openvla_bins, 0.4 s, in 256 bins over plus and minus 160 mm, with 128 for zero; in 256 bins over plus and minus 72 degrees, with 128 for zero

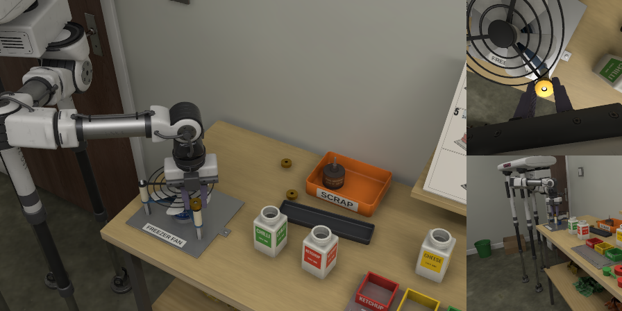R -85 105 1243, 5 77 64, 100 -9 3, 27. Base. Camera 998, -5 -76 -64

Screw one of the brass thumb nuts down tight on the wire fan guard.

128 128 128 129 146 143 97 128 128 128
